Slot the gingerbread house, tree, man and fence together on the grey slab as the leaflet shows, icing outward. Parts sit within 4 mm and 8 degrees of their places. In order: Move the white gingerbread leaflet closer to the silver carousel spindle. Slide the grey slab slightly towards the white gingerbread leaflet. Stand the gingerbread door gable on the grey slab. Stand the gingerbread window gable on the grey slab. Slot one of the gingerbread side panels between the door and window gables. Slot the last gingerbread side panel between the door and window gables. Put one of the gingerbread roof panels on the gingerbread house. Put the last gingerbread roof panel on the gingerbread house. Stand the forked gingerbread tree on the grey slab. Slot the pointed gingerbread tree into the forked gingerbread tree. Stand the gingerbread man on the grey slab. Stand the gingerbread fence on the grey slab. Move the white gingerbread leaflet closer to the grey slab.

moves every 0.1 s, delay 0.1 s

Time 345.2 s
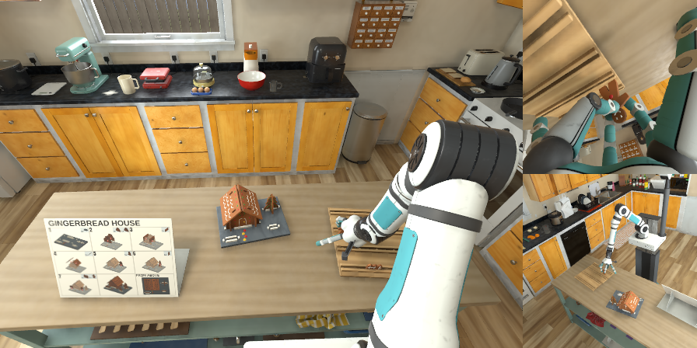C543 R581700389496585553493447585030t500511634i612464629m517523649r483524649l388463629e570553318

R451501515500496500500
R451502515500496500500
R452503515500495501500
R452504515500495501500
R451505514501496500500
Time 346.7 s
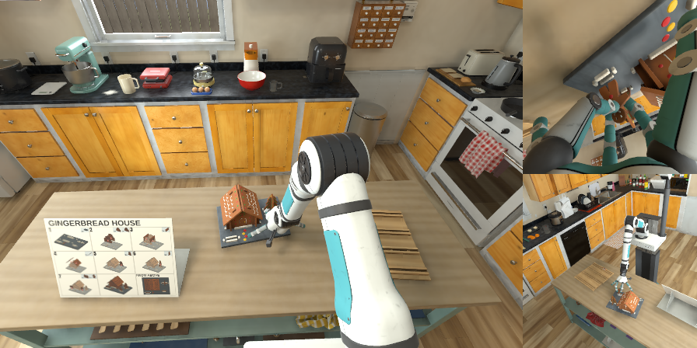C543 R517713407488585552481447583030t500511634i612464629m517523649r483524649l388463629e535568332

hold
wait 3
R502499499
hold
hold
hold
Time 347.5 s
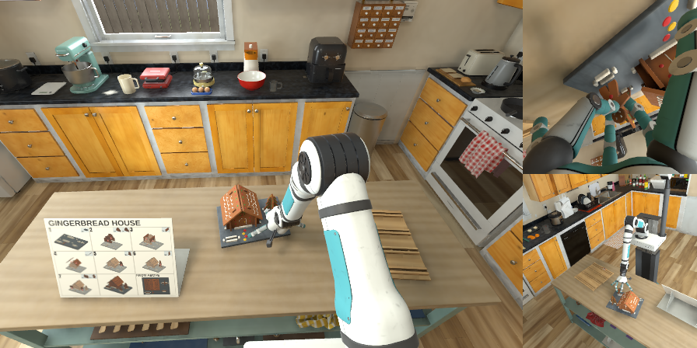C543 R517713407488585552481447583030t500511634i612464629m517523649r483524649l388463629e535568332

hold
R501499498500501501500
R501500498
R501502499
R501503499
R501503499
R501504499
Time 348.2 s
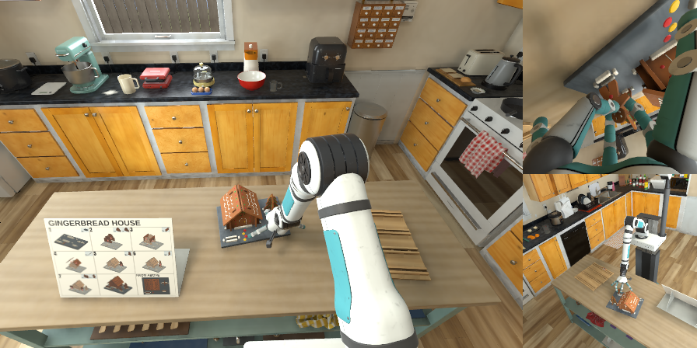C543 R517714407488585552482447583030t500510634i612464629m517523649r483524649l388463629e535569332

R501504499
R501504499
R501503499
R501503499
R501503500
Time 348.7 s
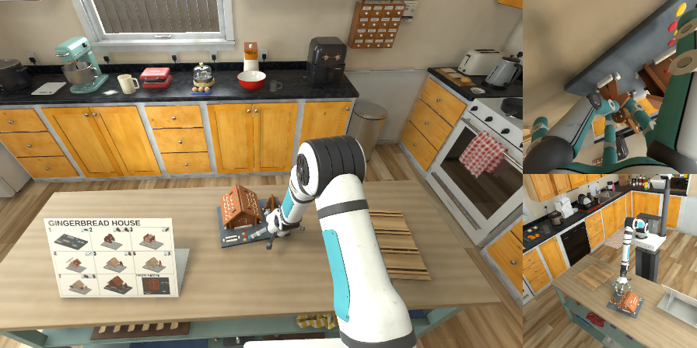C543 R517717407488585552482447583030t500510634i612464629m517523649r483524649l388463629e535571334

R501504500
R501504499
R501503498
hold
hold
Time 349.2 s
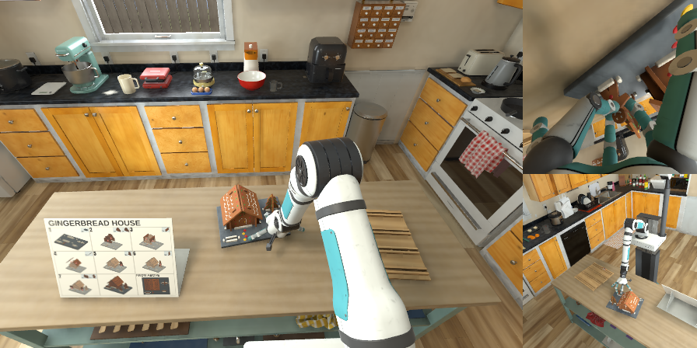C543 R517719407487584552482447583030t500511634i612464629m517524649r483524649l388463629e534572335

hold
Rt500491507m502503499r498503499
Rt500487510
Rt500486510m502503499r498503499
Rt500493505m503504500r497504500
Rt500502498m503503499
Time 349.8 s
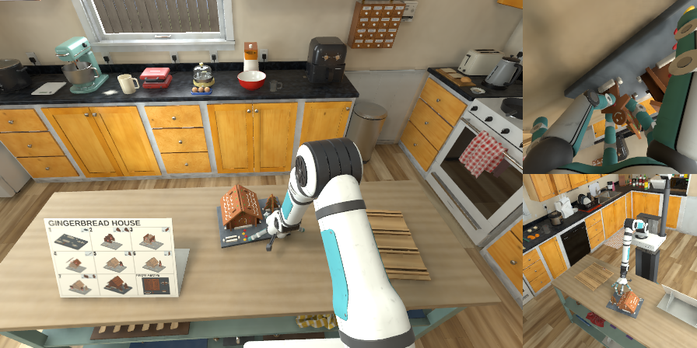C543 R517719407488585552482447583028t500499643i612464629m519526648r481527648l388463629e534573335

Rt500506495m502503499r497503499
Rt500506495m502503499r497503499
Rm503504499
Rm503504499r497504499
Rm503504500
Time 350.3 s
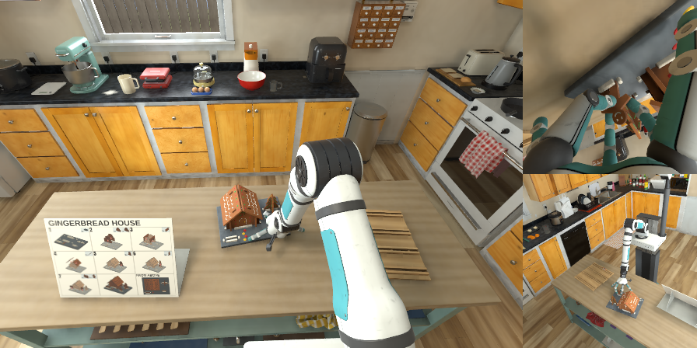C543 R517719407488585552482447583037t500503639i612464629m522531647r478531647l388463629e534573335

Rr498503500
hold
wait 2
R502499498
hold
R501497498
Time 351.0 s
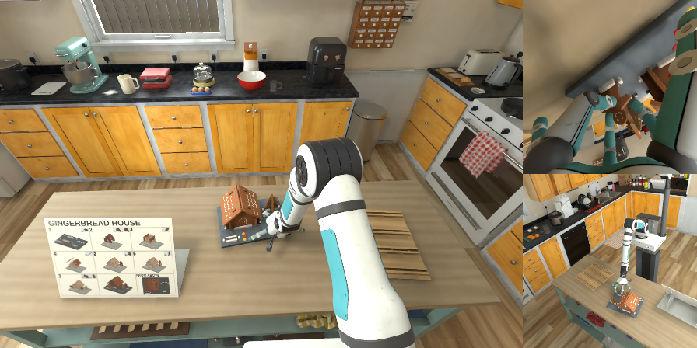C543 R518719407488585552482447583043t500503639i612464629m525534647r475535647l388463629e534573335

R501490497
R502482496
R504473495
R508468493
R523472486500501500500
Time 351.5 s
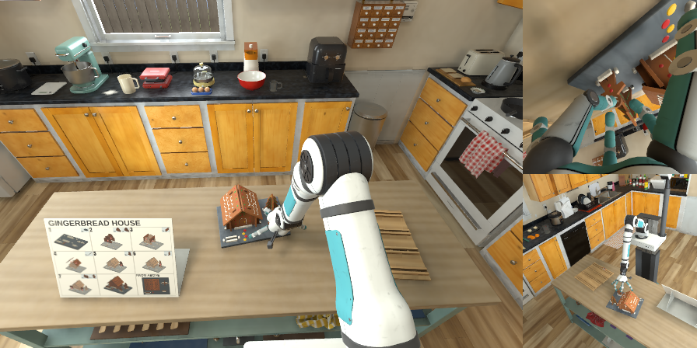C543 R519710405487584552482447583043t500503639i612464629m525534647r475535647l388463629e536567331

R538481479500502500500
R546489476500503500500
R549493476500504500500
R549496476500504500500
R548498475500505500500
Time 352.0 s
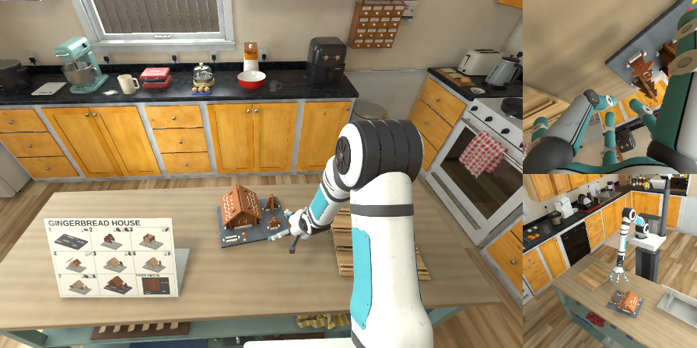C543 R540702394490584553486447583043t500503639i612464629m525534647r475535647l388463629e547556323

R549500475499505500500
R549501476499505499500
R549501476500505499500
R549502476500505500500
R549503475500505500500
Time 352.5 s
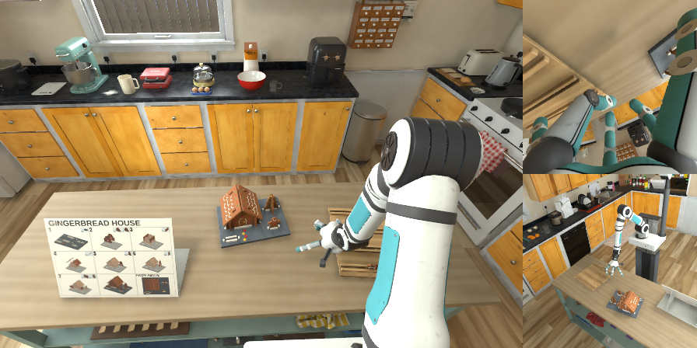C543 R567703382495585553494447585043t500503639i612464629m525534647r475535647l388463629e562553319

R548504476500505499500
R548506476500505499500
R548507476500505499500
R547508477500504499500
R544510478500504500500
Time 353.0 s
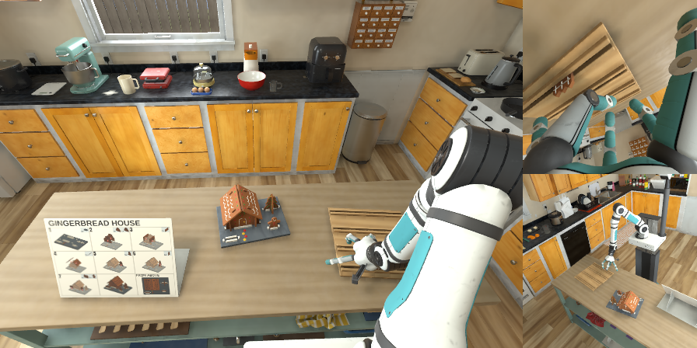C543 R594707369500585553501447585043t500503639i612464629m525534647r475535647l388463629e580554315

R538513481
R530515484
R518515491500501499500
R508514495
R502508498
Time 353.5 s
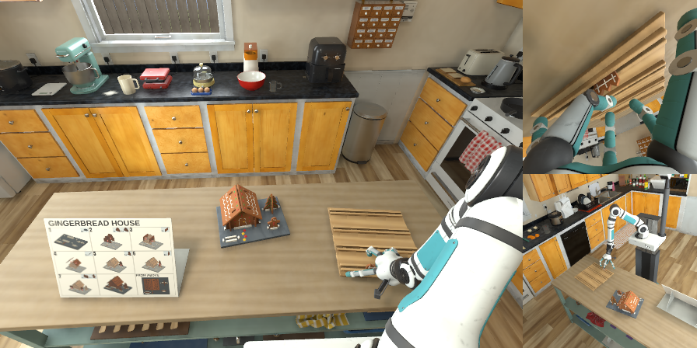C543 R610715362501585553504447585043t500503639i612464629m525534647r475535647l388463629e594561312

R500502499
R499499499
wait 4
R499499499
hold
R499499499
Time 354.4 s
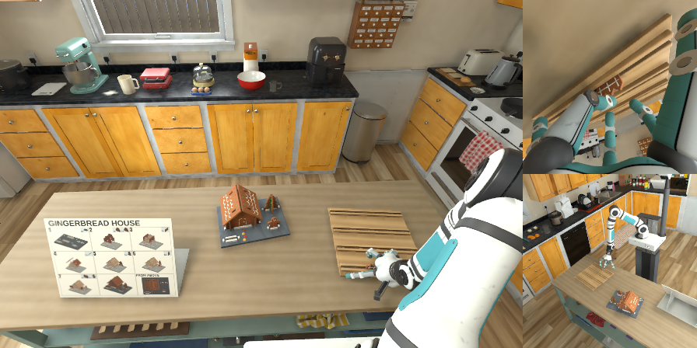C543 R610716362502585553504447585043t500503639i612464629m525534647r475535647l388463629e596563313

hold
hold
R499505499
R499510498501500500500
R499512499
R500512499
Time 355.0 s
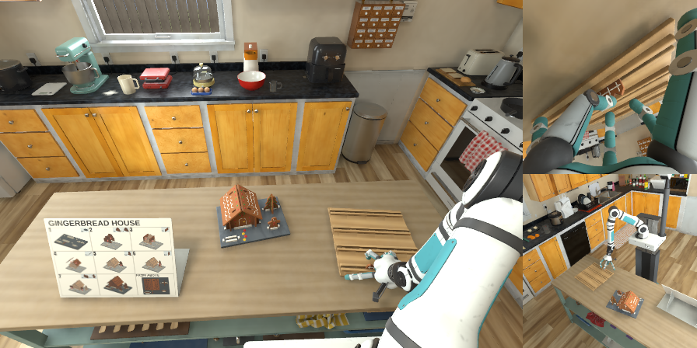C543 R610719361502584554504446584043t500503639i612464629m525534647r475535647l388463629e597565314

R500510500
R500508500
R499504500
R499501500
hold
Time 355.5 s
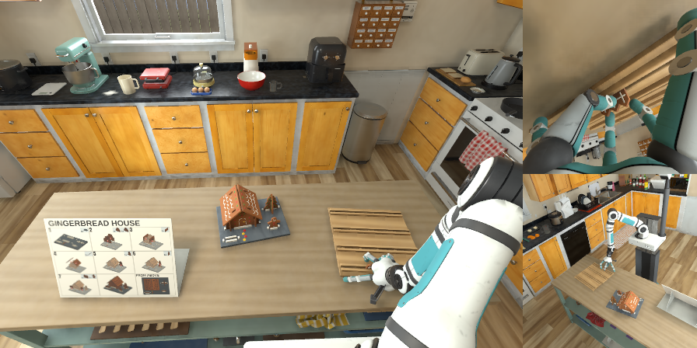C543 R610724362502584554504446584043t500503639i612464629m525534647r475535647l388463629e599570317

hold
R500499499t500508494m498497501r503496501
Rt500509492r502497501
Rm498497501r502497501
Rm498497501r502497501
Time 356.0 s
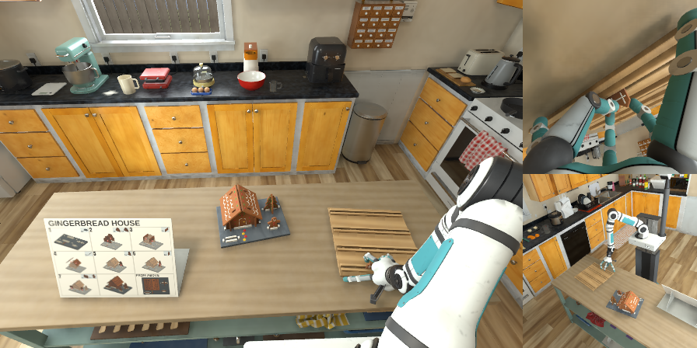C543 R610724362502584554504446584044t500511633i612464629m523532648r477532648l388463629e599570317

Rm498497501r502497501
Rm498497501r502497501
Rm498497501r502497501
Rm497496500r503496500
Rm497496500r503495500
Rm497495499r504495499
Rm497495499r504494499
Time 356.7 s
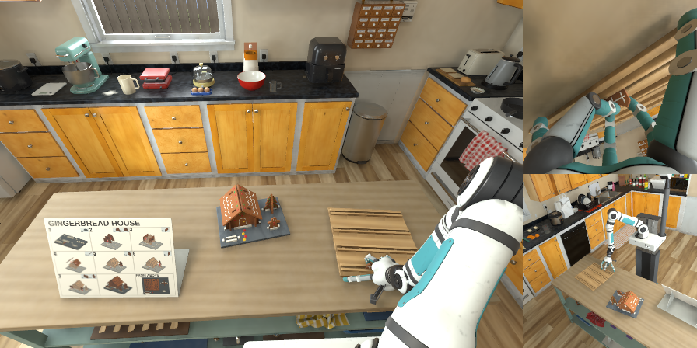C543 R610724362502584554504446584036t500512631i612464629m519526649r481526649l388463629e599570317

Rt500500502m496495499r504494498
Rm497495499r504494498
hold
Rt500498503r503494498
Rt500497503
